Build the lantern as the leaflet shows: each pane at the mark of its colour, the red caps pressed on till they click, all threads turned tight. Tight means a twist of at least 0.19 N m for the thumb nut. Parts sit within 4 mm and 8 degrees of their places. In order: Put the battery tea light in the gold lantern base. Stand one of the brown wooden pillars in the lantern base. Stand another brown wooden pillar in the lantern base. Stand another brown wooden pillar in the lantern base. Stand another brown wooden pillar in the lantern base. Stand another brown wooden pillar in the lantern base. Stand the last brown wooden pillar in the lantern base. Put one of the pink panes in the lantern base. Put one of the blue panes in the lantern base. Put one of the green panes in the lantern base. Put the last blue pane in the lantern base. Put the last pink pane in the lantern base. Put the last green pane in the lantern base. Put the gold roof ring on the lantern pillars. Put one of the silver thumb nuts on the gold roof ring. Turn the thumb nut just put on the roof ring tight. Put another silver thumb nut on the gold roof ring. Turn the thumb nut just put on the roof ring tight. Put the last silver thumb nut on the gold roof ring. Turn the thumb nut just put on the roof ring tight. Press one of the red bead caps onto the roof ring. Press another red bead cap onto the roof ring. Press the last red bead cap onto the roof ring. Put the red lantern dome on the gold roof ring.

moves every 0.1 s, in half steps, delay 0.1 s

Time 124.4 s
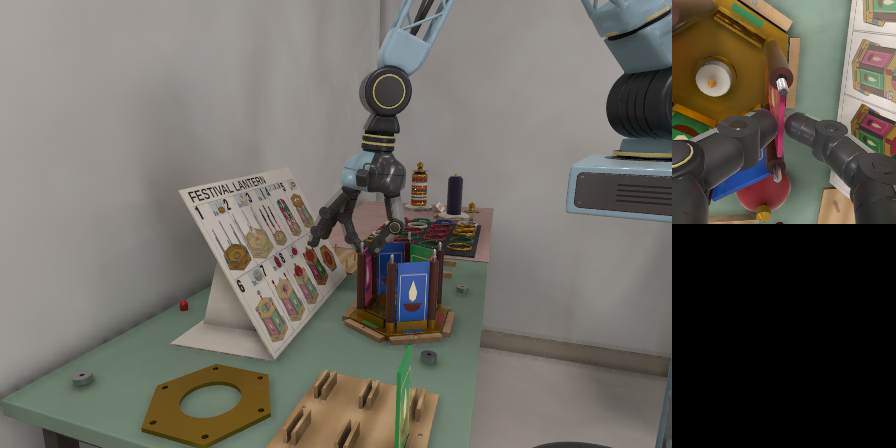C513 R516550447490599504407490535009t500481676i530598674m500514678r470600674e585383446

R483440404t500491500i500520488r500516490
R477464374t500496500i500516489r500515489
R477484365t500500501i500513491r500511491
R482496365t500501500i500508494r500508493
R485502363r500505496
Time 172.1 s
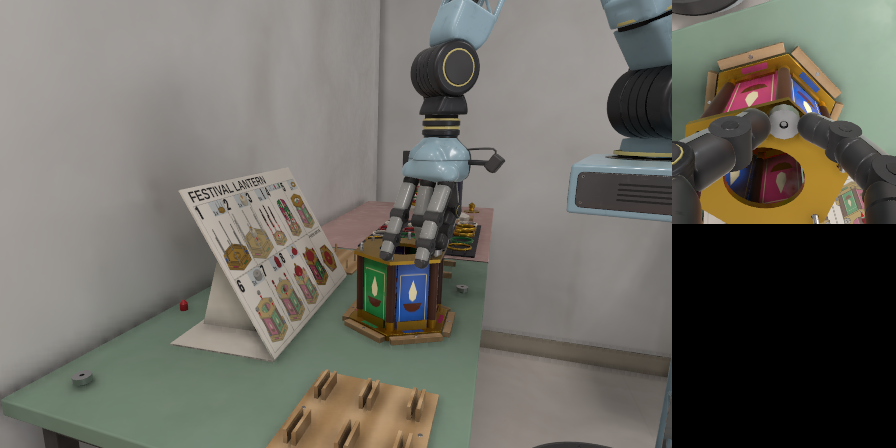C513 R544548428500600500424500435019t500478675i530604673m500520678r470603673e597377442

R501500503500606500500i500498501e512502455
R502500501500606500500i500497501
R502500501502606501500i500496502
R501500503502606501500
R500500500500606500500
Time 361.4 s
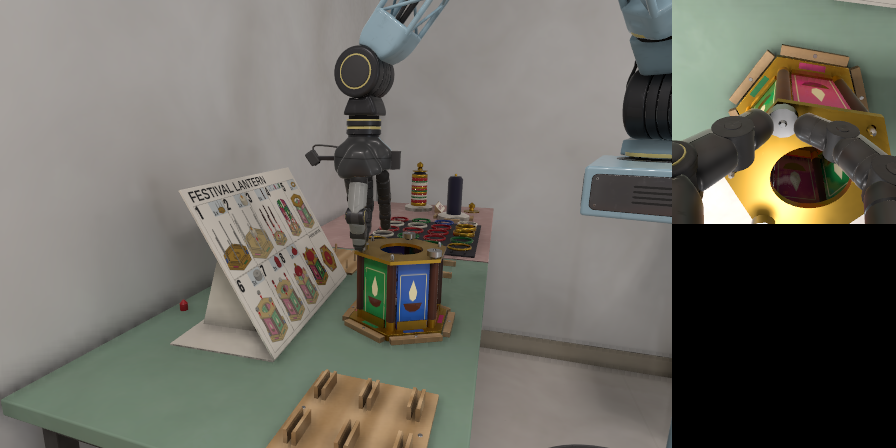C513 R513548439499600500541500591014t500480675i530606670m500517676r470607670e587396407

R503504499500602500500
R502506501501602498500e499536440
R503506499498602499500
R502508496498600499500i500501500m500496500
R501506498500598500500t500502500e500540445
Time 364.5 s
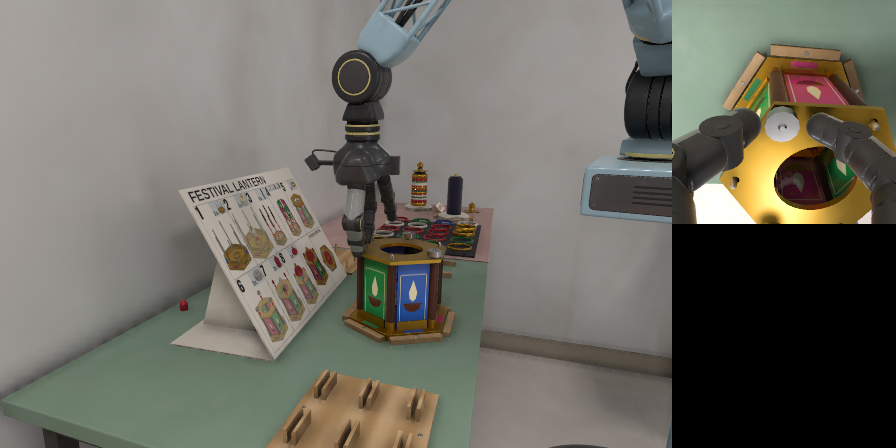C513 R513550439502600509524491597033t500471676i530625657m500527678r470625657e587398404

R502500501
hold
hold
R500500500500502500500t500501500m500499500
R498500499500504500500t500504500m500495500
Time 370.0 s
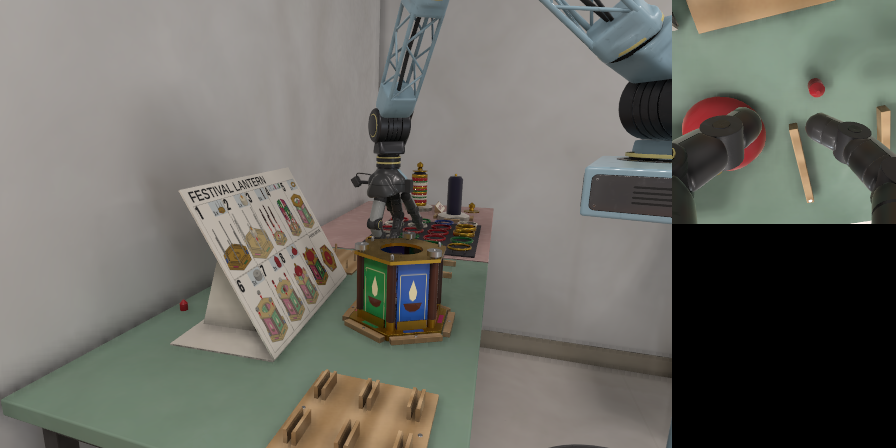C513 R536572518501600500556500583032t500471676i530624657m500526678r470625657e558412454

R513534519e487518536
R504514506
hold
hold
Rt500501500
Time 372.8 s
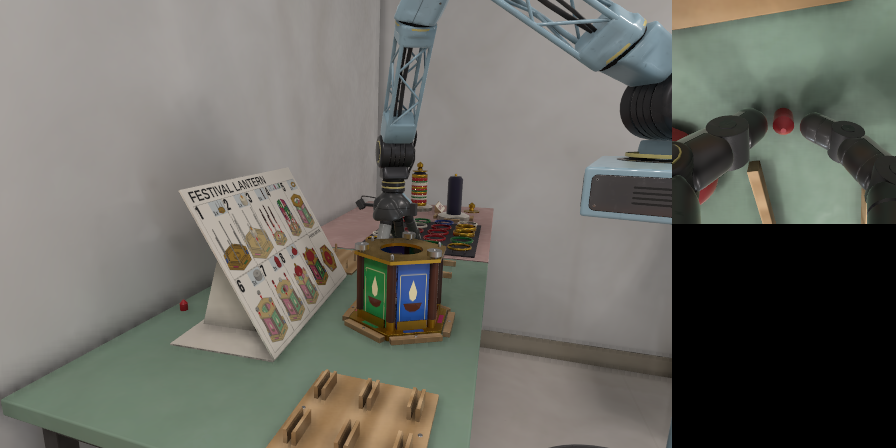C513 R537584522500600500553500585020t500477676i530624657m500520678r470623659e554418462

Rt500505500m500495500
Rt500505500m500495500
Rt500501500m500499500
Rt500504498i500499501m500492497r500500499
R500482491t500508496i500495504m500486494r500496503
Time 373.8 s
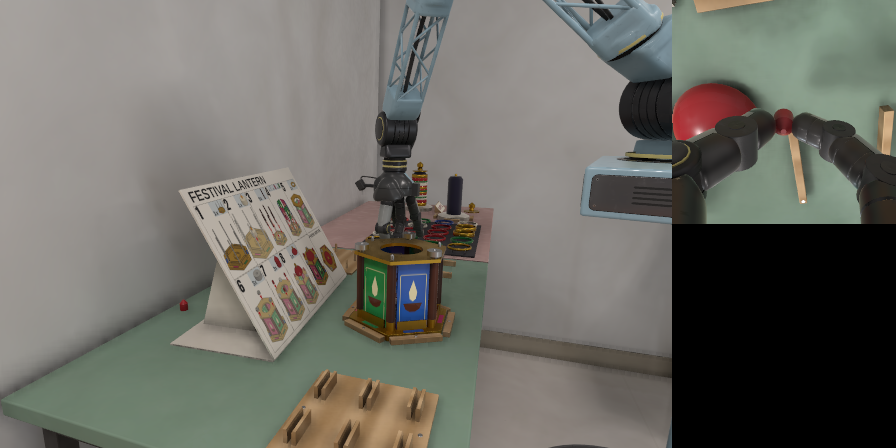C513 R536566508499600500553500585010t500482675i530613667m500515678r470611668e565404445

R489418402i500492505r500495503e571444410
R490420400i500497502r500493504e585432443
R488422395r500493504e596426474
R486428385i500498501e600428494
R485436378i500498501r500495502e593438500
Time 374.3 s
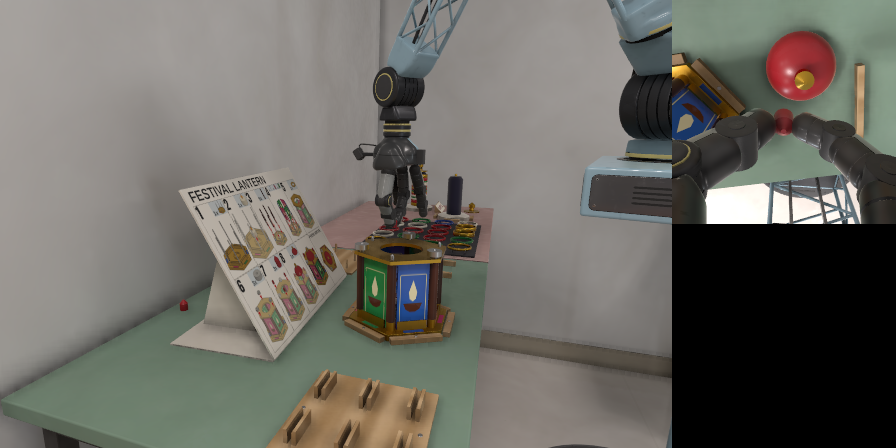C513 R533546482500600500553500585010t500482675i530607671m500515678r470601674e588387433

R482450370e575458482
R483464366i500497501r500497501e555478458
R483482362i500497502r500496502e536494442
R482498359i500496502e523504438
R483512362i500496502e510512436
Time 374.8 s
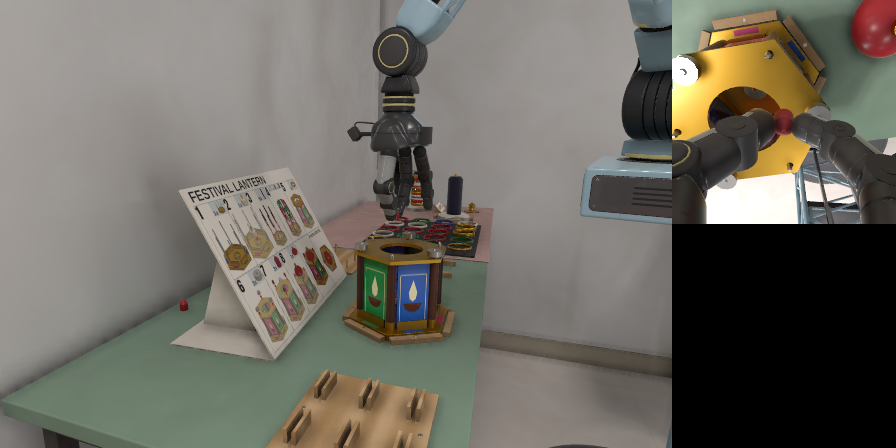C513 R530538448500600501553499585010t500482675i530602673m500515678r470595676e601382422

R484518364i500498501r500499500e506518436
R488524390497498501500i500498501e498518448
R491530425e491520463
R494522466e489512481
R497510488e495504497
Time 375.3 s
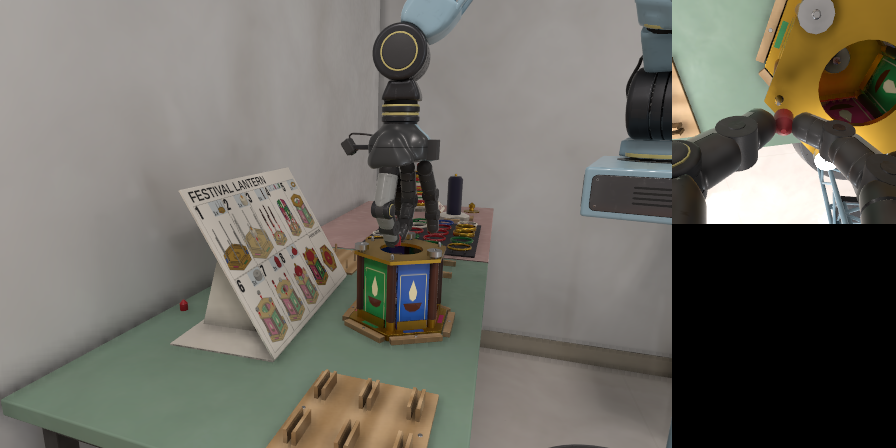C513 R527544424500600500553500585010t500482675i530599675m500515678r470594676e600387409

hold
hold
hold
R501500503
R497504505
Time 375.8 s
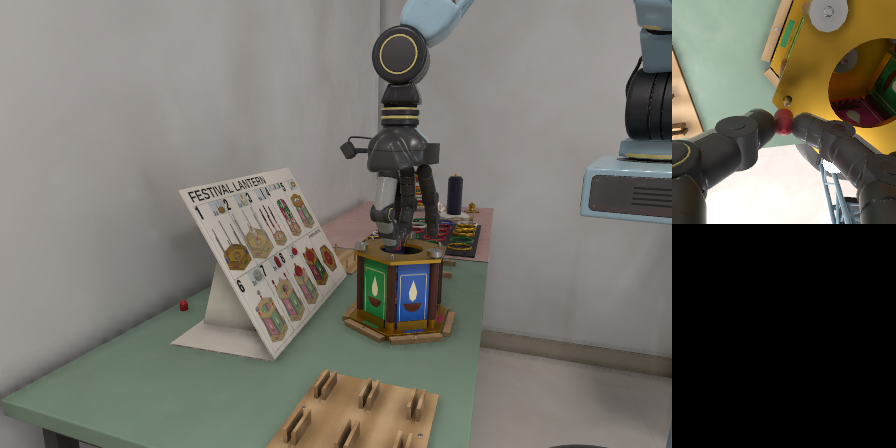C513 R527544424500600500553500585010t500482675i530599675m500515678r470594676e600386410

R497506507
R495508506
R497508507
R497510507
R498512504
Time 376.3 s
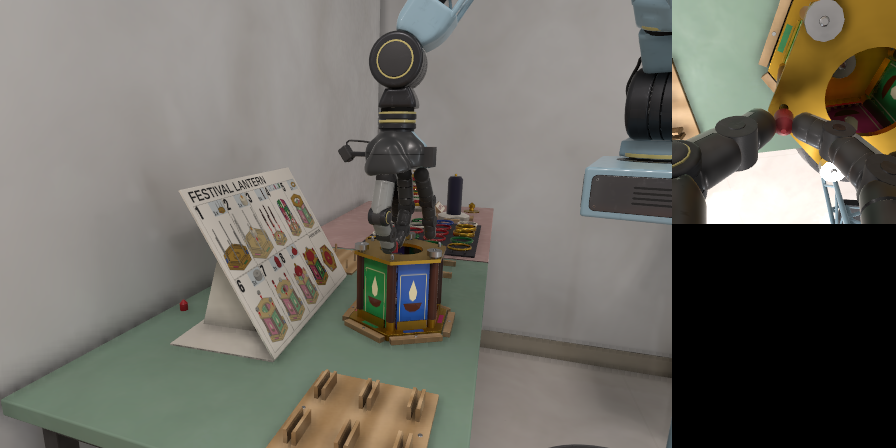C513 R526546425500600500553500585010t500482675i530599675m500515678r470594676e598388410

R500512500
R501512498
R500498500
hold
hold
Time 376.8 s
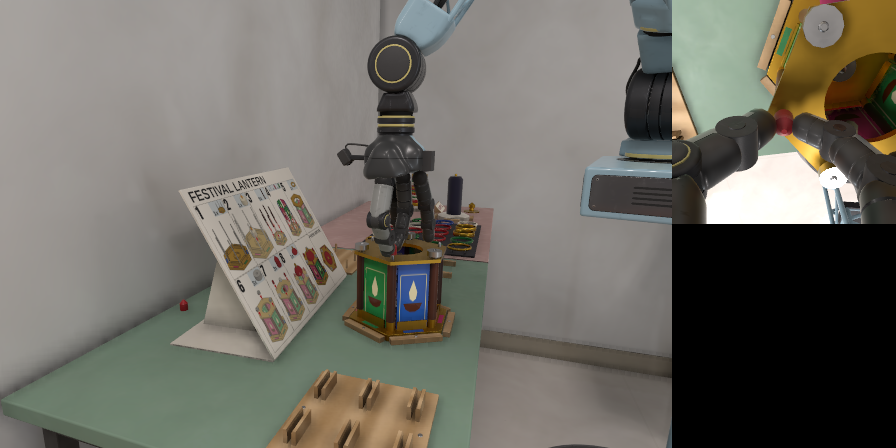C513 R525547425500600500552500585010t500482675i530599675m500516677r470594676e597388410

hold
hold
hold
R501502498
R500506500
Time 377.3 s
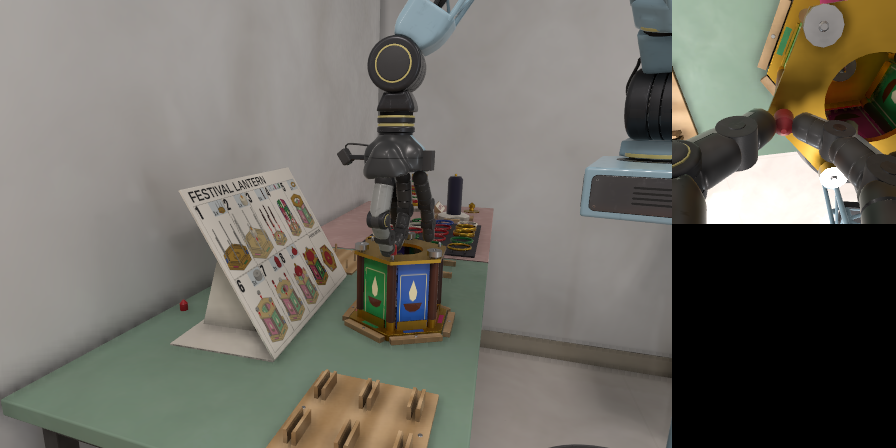C513 R525547425500600500553500585010t500482675i530599675m500516677r470594676e597388410

R502510501
R500498500
hold
hold
R502502501
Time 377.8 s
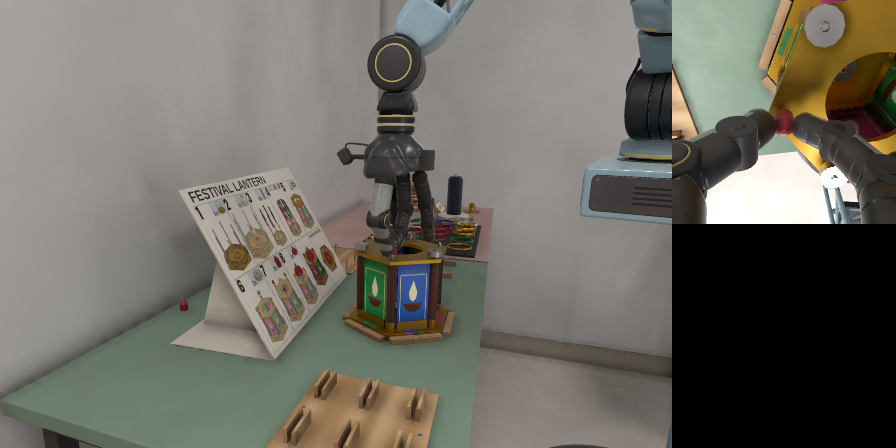C513 R525547425500600500553500585010t500482675i530599675m500516677r470594676e597388410

hold
hold
R503496499
R503494499
R503494499
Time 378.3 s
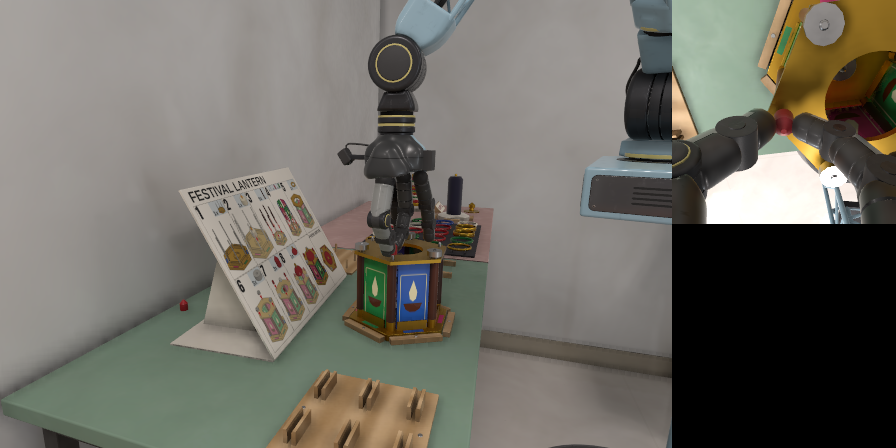C513 R526547425500600500553500585010t500482675i530599675m500516677r470594676e598388410

hold
hold
hold
R500504500
R500510500
R500512500
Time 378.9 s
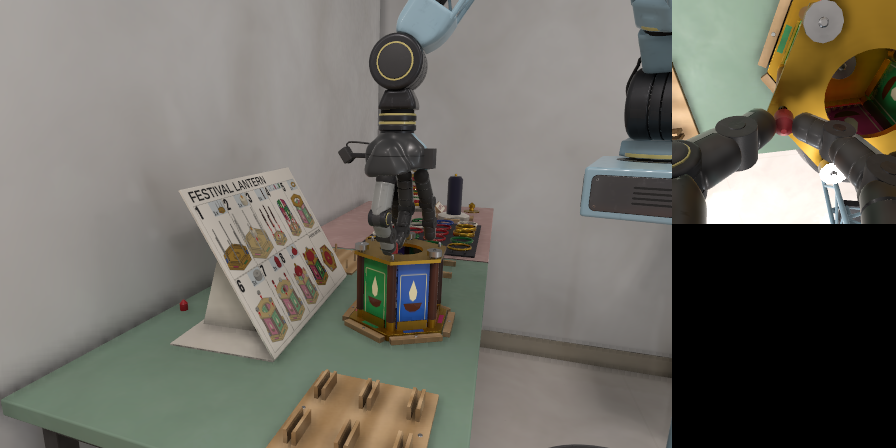C513 R526547425500600500553500585010t500482675i530599675m500516677r470594676e597388410

R499512502
R501510503
hold
hold
R500500500
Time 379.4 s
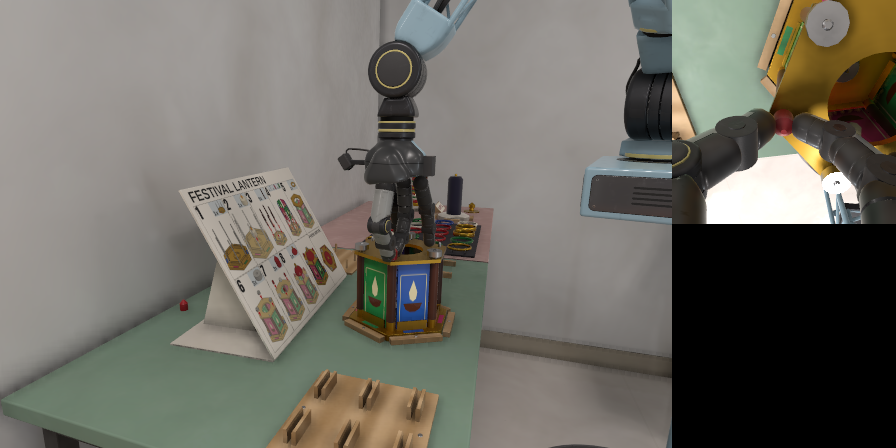C513 R526549425500600500552500585010t500482675i530599675m500515677r470594676e596389410

hold
hold
hold
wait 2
R501504503
R501506503
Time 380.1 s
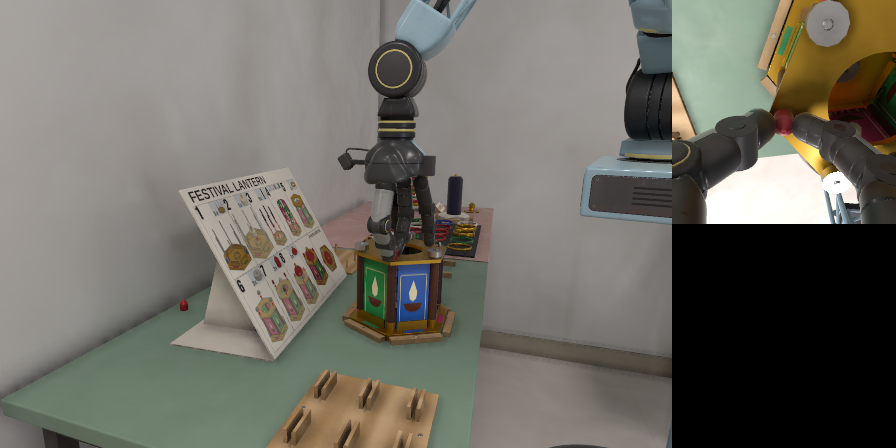C513 R526549425500600500553500585010t500482675i530599675m500515677r470594676e596389410

R499510502
R499512502
hold
hold
R498502504t500508497i500499500m500487496
R498496504t500503499m500496499
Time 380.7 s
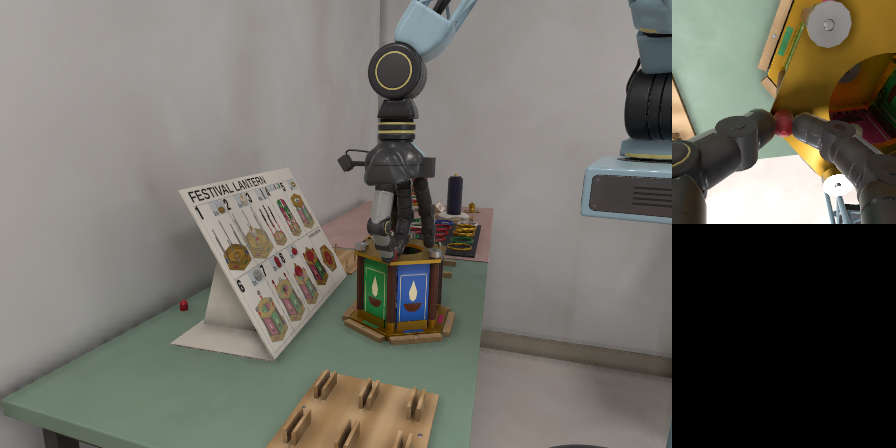C513 R526550425500600499553501585010t500482675i530599675m500515677r470594676e595389410

R499496502t500499500i500501500m500501500
R499496502i500501500
R499496502
R499492502502498501500t500500499m500501500
R493470497502488501500t500497500m500503500
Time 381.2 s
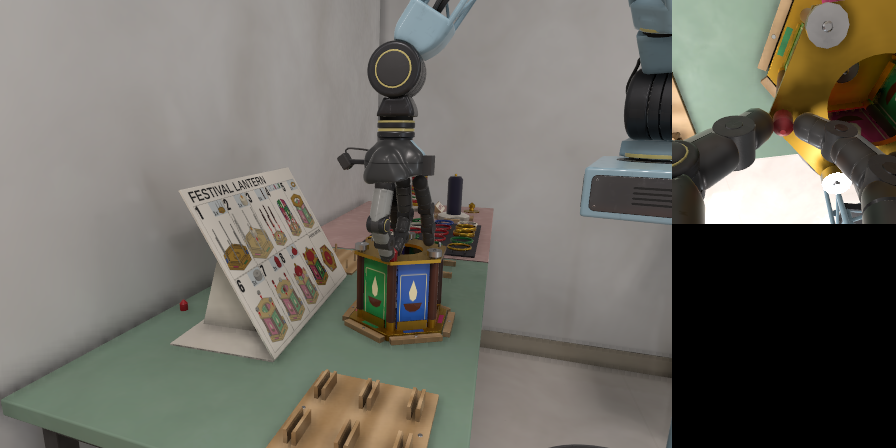C513 R525549425500600500552500585014t500480676i530599675m500517678r470594676e596389410

R483450490500474500500t500493500i500508495m500507500r500510495
R467448480500454500500t500491500i500514491m500508500r500517491
R454462472500436500500t500493500i500515490m500507500r500517491
R447474466500426500500i500516489r500516489
R446478468501426498500i500513490r500514489
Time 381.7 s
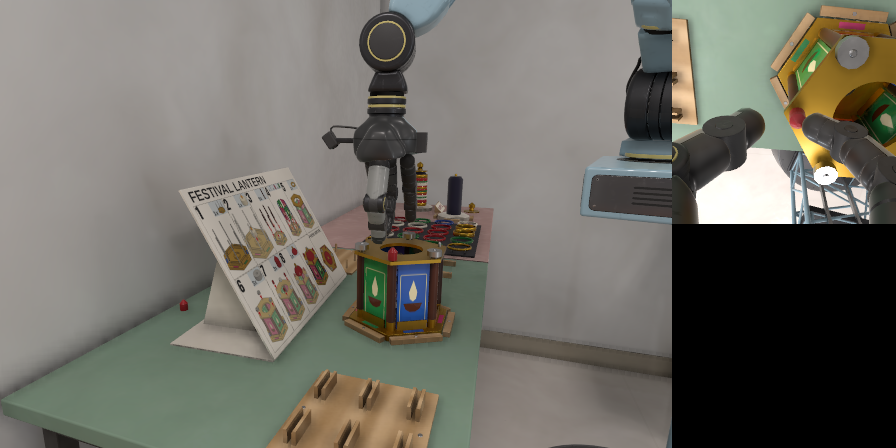C513 R518539421500600500518500598030t500472676i530612667m500525678r470611668e598386414

R448478469500426500500i500509493r500511491
R446478468500426500500
R447478466500426500500i500504496r500504497
R446478468500426500500i500502498
R447482466500426500500i500502498
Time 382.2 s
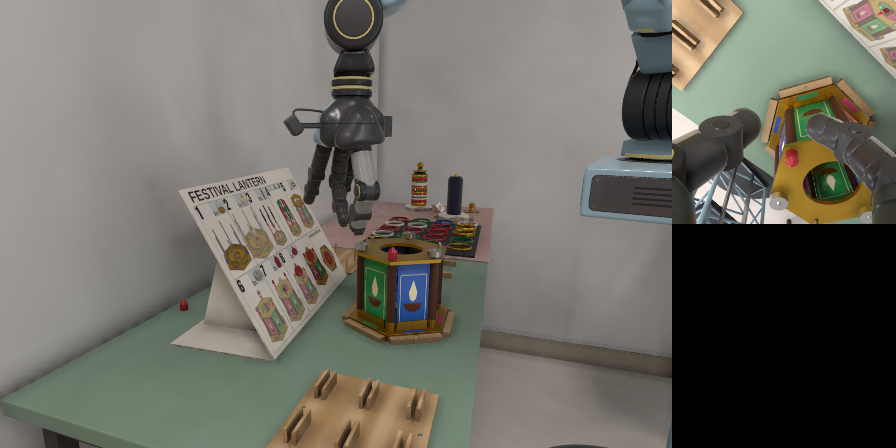C513 R505533412500600501454499589032t500471676i530623659m500527678r470624657e592388418

R448484469498426499500i500504497e471516511
R448488469498426499500
R448490469500426500500i500502498
R446496468499426502500
R447500466499426502500
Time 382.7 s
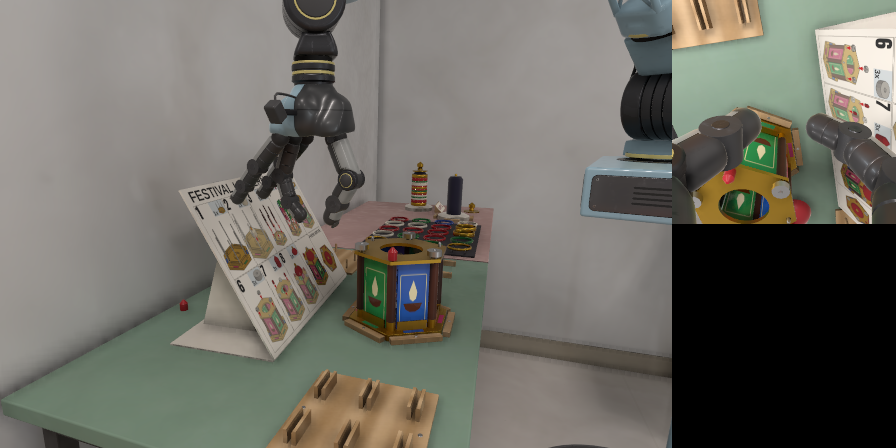C513 R491530404500600501409500541032t500471676i530625656m500527678r470625657e583393421

R449506467500426500500
R448508469500426500500
R446512468500428500500
R446516468500428500500
R447520466500426500500
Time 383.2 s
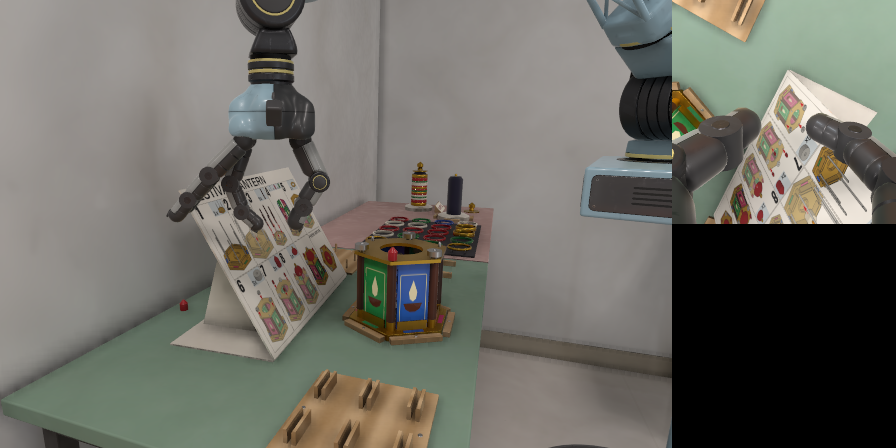C513 R478532395500600501403501477032t500471676i530625657m500527678r470625657e571403423

R448522469499426502500
R448524469497426501500
R448524469500426500500
R446524468500426500500
R447524466499426502500e457558497
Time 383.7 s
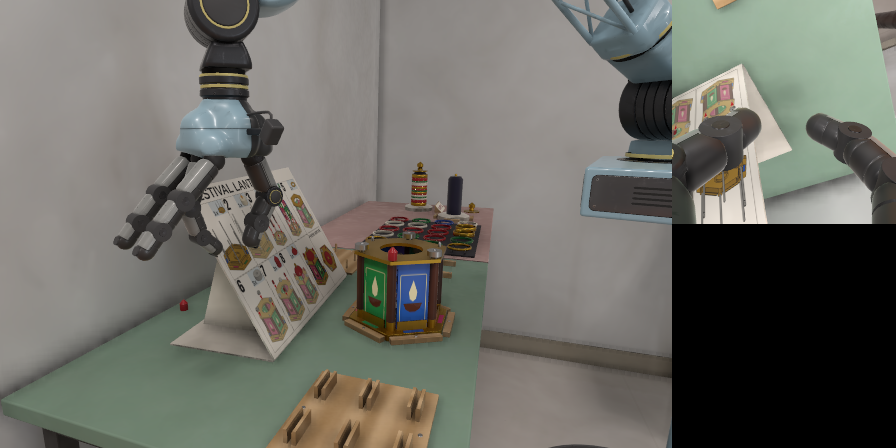C513 R465538387501600501438501422032t500471676i530625657m500527678r470625657e559417426

R446526468499426502500
R447532471499430502500
R443548489498452504500
R438562510497476505500
R430566531498500508500
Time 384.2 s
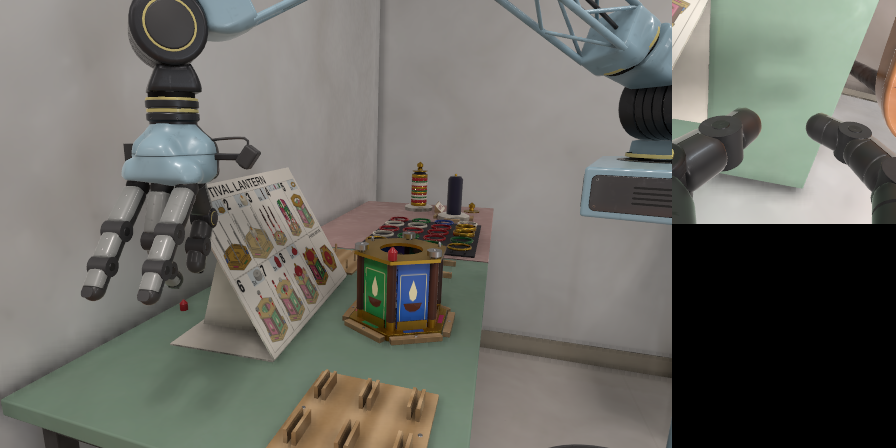C513 R451547381500600500488500401032t500471676i530625657m500527678r470625657e547435426

R423564546498514510500
R421562556497520512500
R421560560497520512500
R424558564497520512500
R427554570497520512500
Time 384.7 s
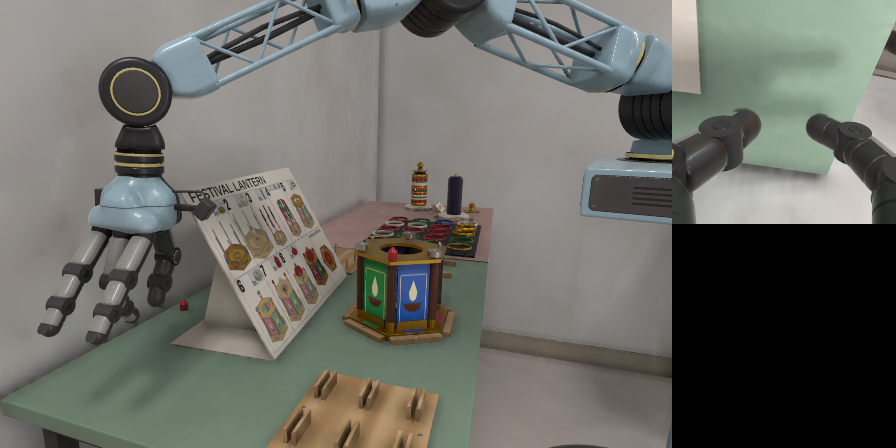C513 R431563393493600498477497403032t500471676i530625657m500527678r470625657e538455430

R437548577495520511500
R447540579493516510500
R464530580495512506500
R478518580494508504500
R494508579496504500500
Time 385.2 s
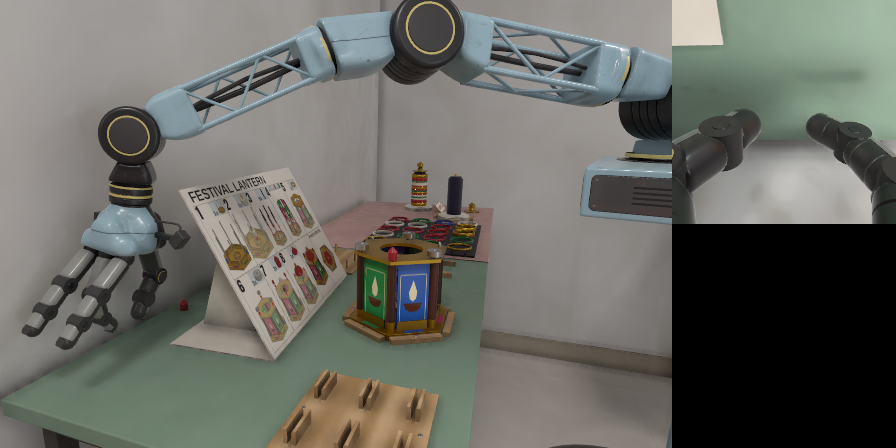C513 R417573412486599496465491407032t500471676i530625657m500527678r470625657e534467440

R506500582495502496500
R517494581498500495500
R522492581499498493500
R527492579503496495500
R528496577504496495500
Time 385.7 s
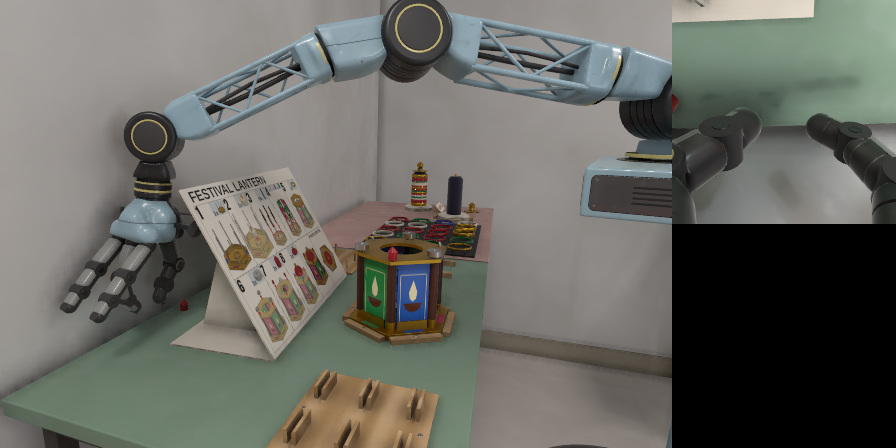C513 R420573432490599493464490407032t500471676i530625657m500527678r470625657e534462453

R526504576508496497500
R521512576512494499500
R519526564513494500500
R513530548511494501500
R508520526506496501500
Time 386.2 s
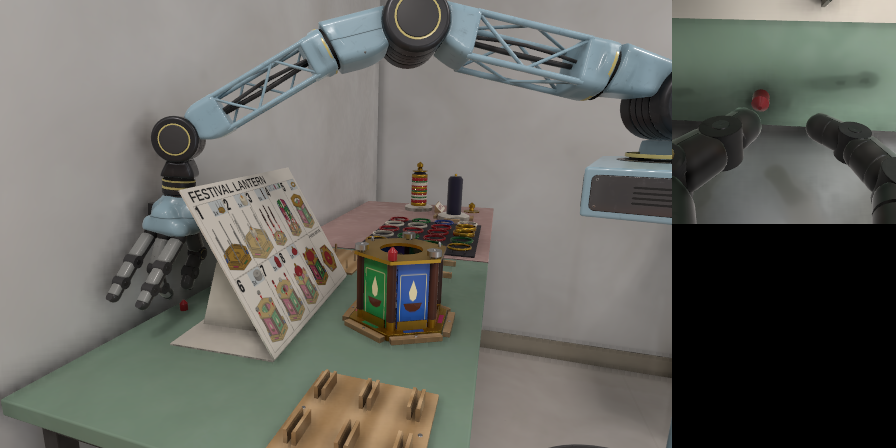C513 R426577450491600501469498405032t500471676i530625657m500527678r470625657e536457459

R503508512
hold
hold
hold
R498502499t500503500m500497500
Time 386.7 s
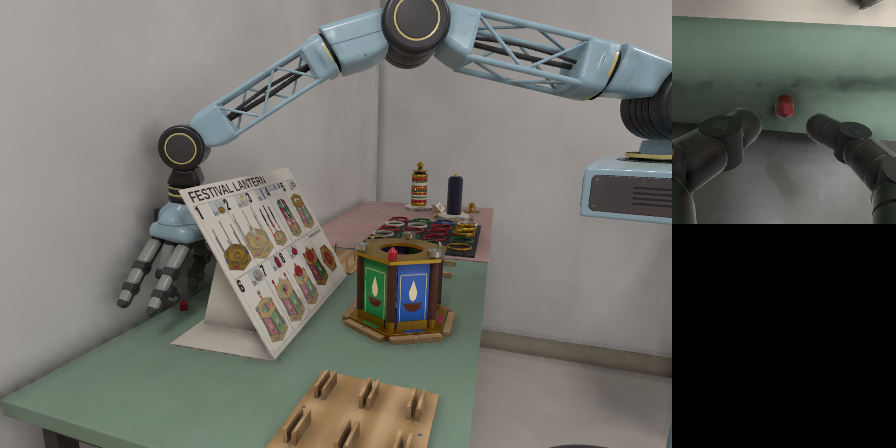C513 R426578453491600502470499405032t500471676i530625657m500527678r470625657e536457459

R498506499t500502499i500499501m500496499r500499501
R497510501t500501500i500499500m500500501r500500501
R497510501m500499500
R497512501t500504499i500497502m500493498r500497503
R498512499t500500501i500501499m500499500r500499500
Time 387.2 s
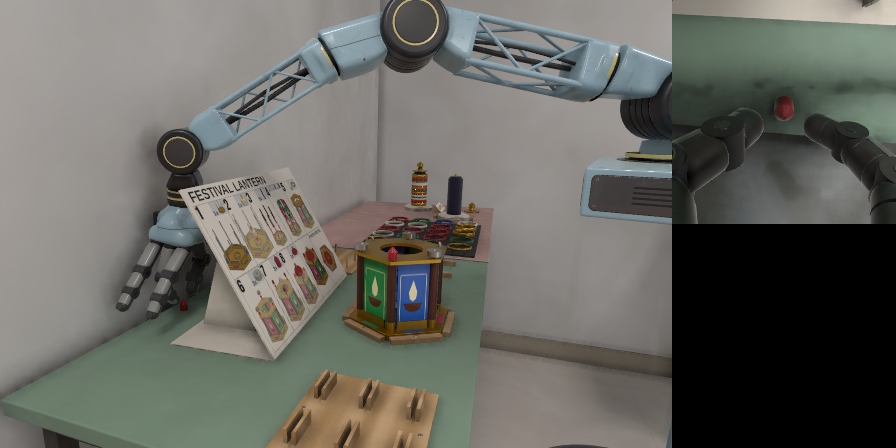C513 R425581453491600502470500405027t500473675i530623658m500523677r470624658e535460459

R500512500t500501500i500501500m500498500
R500510500t500500501m500503502r500503497
R500512500i500501500m500502501r500503497
R500512500r500503497
R500512500r500503497
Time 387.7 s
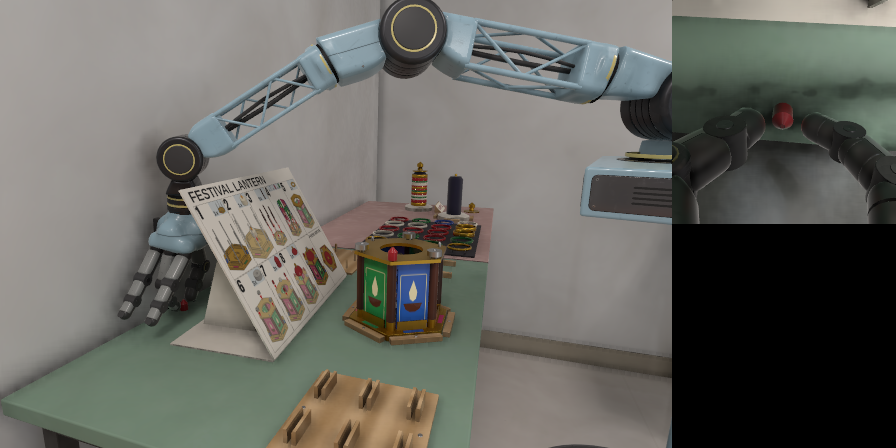C513 R425584453491600502470500405026t500474676i530625657m500523678r470620661e534462459

R502512501r500503497
R502512501r500503497
R500500500
Rt500499500r500507494
hold
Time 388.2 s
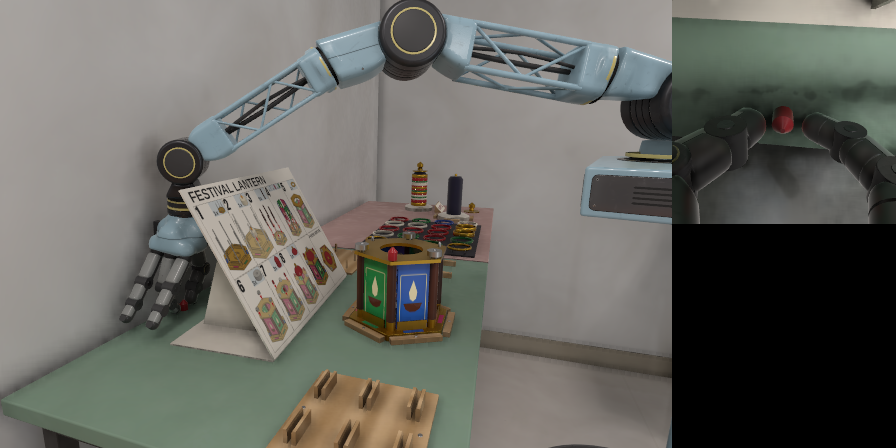C513 R425585453491600503470500405026t500474676i530624658m500524678r470618663e534463459

Rr500508493
Rr500503497
hold
Rt500502500m500497500
R502498501t500505500m500495500
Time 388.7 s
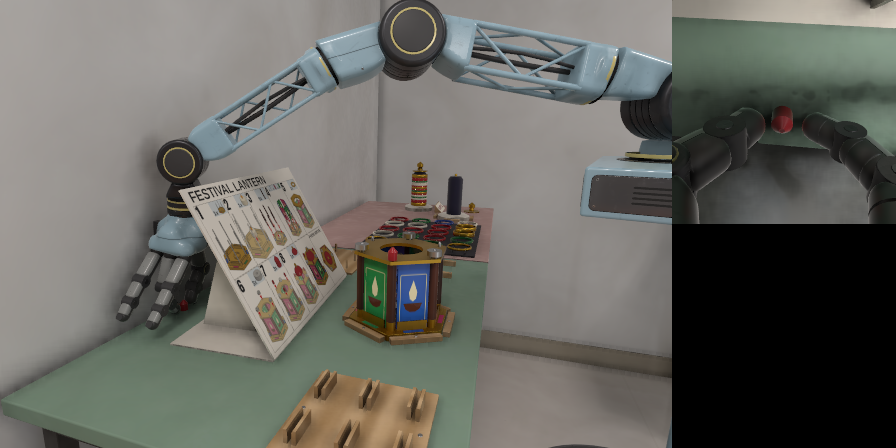C513 R425585453491600502470500405026t500474676i530624658m500524678r470625657e534463459

Rm500495500
Rt500505500m500495500
R500498500t500505500m500495500
Rt500505500m500495500
Rt500505500m500495500
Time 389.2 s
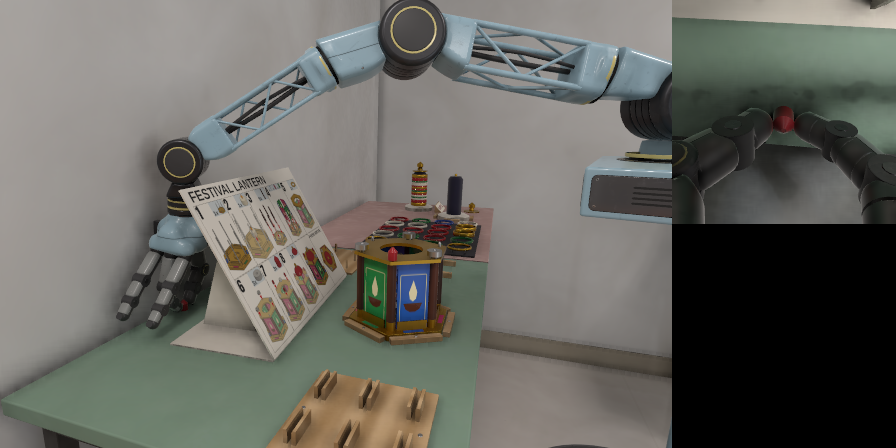C513 R425584453491600502470500405013t500480676i530624658m500517679r470625657e534462459

Rt500502499i500501499m500494498r500499501
Rt500506497i500497502m500488494r500493506
R500498500t500510495i500493506m500482491
R501476498t500511495i500491507r500492506
R501448494498502499500t500512495i500493505m500484493r500492506
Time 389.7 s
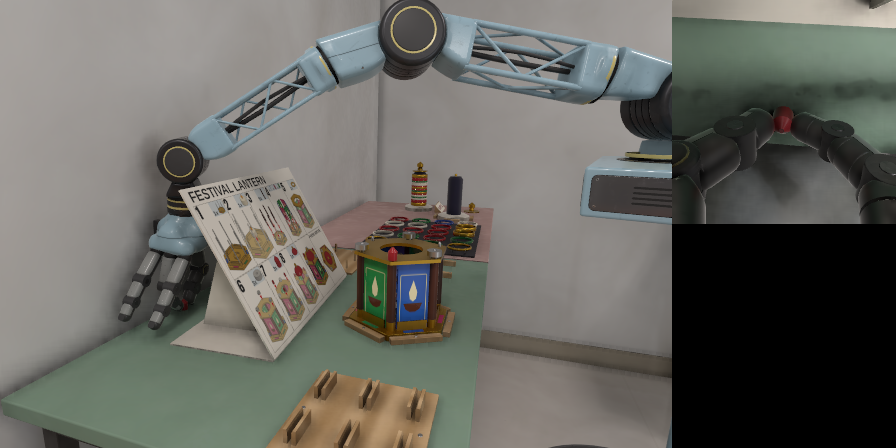C513 R425583452491600502470500405010t500481675i530616665m500514677r470618663e535461459

R496438471494504499500i500494504r500492506
R492452447487506499500i500493505r500492505
R485476429487508499500i500492505r500492505
R479486426489506499500m500484494r500492505
R477496423492504503500i500497501r500492505
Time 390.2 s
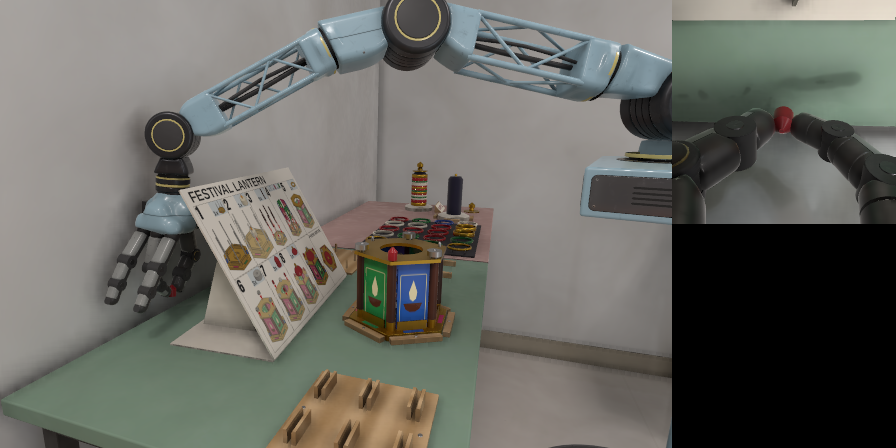C513 R423573439491600495465492407010t500481675i530604672m500514677r470606671e535459455

R474504424496504505500i500497501r500492505
R475506422499504506500t500511496i500496502r500494503
R478508421501502507500i500494503
R485504420501500507500
R495498420504498506500i500496502r500497501
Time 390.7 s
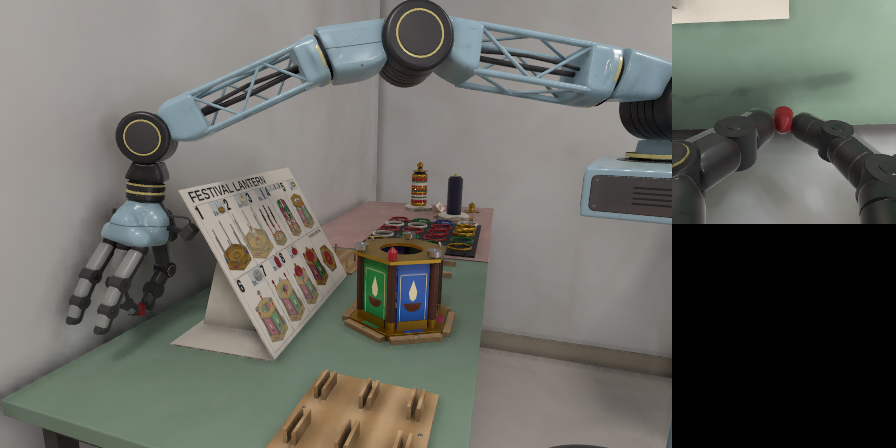C513 R417574420487599494464490407010t500481675i530598675m500515678r470597675e534468444

R514484414505494503500
R532470409505490498500i500497501
R550458413504486495500
R560450420505484494500
R569444429504482491500
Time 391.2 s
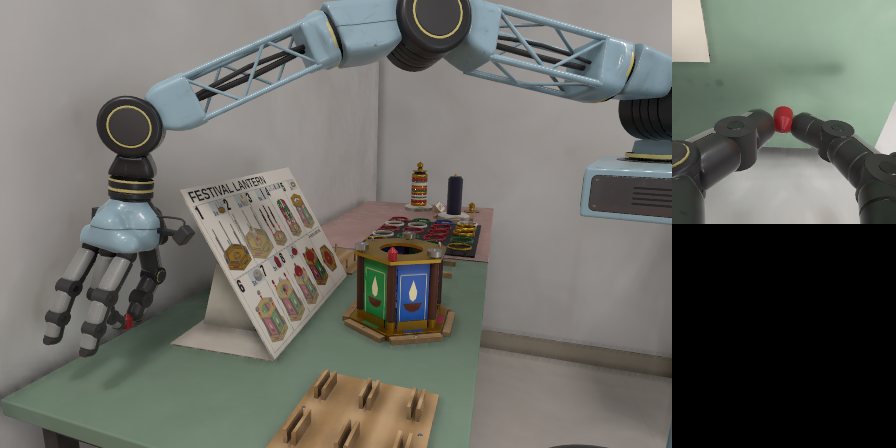C513 R426567398489599497472494404010t500481675i530594676m500515678r470595676e538457432

R575442434502482490500
R578440442502480490500
R581438445503480488500
R581434450503480488500
R578434457502482490500
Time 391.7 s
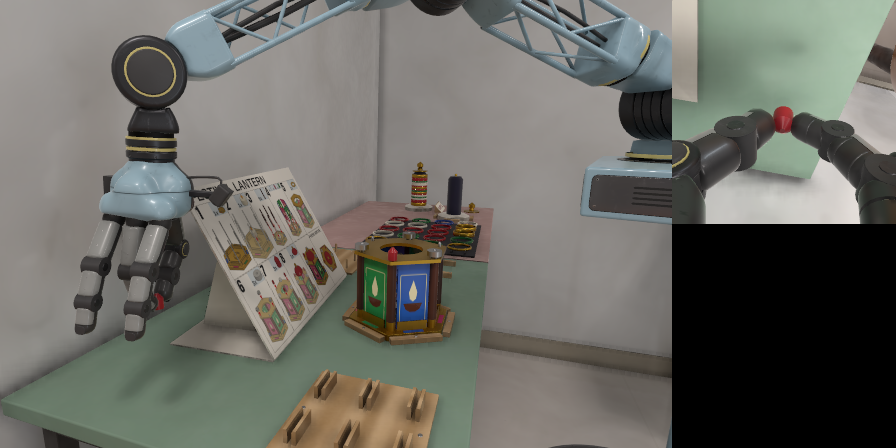C513 R446552383496600499489499401010t500481675i530594676m500515678r470595676e546437427

R576440498503484495500
R575452548502488496500
R577464589500490500500
R582470603500490500500
R589476606499490502500
